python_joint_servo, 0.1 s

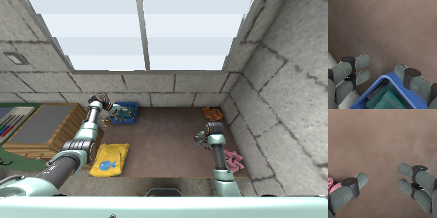R joints -2 2 107 1 -100 -40, 421 -252 147, 8 -2 -100, 76 64 5, 39, tips 0 -29 145, 12 28 147, -12 28 146. L joints 36 17 54 45 -90 -64, 607 276 192, 9 -51 -85, -57 68 -47, 32, tips 0 25 146, 12 -24 146, -12 -24 146. Torso joints 941. Base. Head 0 50. Camera 132 1 858, 64 0 -77, 0 -100 0
right.servo_j([-0.043, 0.037, 1.873, 0.014, -1.745, -0.692])
right.gripper.move(0.039)
right.move_thumb(0.000, -0.029, 0.145)
right.move_index(0.012, 0.028, 0.147)
right.move_middle(-0.012, 0.028, 0.146)
left.servo_j([0.621, 0.301, 0.940, 0.790, -1.576, -1.109])
left.gripper.move(0.032)
left.move_thumb(0.000, 0.025, 0.146)
left.move_index(0.012, -0.024, 0.146)
left.move_middle(-0.012, -0.024, 0.146)
torso.move(0.941)
base.move(0.000, 0.000, 0.000)
head.move(0.001, 0.874)

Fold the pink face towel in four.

right.servo_j([-0.057, 0.060, 1.867, -0.005, -1.739, -0.607])
left.servo_j([0.583, 0.298, 0.951, 0.879, -1.553, -0.994])
head.move(0.001, 0.872)
